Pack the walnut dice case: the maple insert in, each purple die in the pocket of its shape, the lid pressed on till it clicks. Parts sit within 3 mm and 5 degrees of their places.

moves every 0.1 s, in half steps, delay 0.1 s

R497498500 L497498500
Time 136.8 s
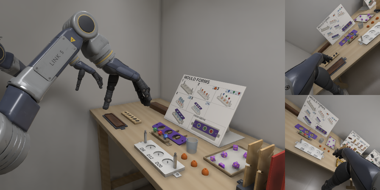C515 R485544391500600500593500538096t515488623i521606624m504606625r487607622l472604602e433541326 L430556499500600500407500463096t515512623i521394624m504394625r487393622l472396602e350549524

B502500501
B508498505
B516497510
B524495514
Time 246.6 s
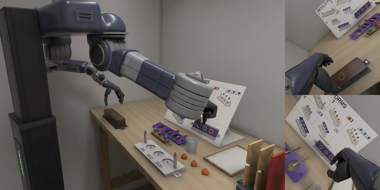C515 R564590458500600500573500569009t515530624i515564626m506543574r490540566l478539559e525532364 L456587535499600499409499458075t515499624i521408626m503408625r487407622l473406608e356531546

done
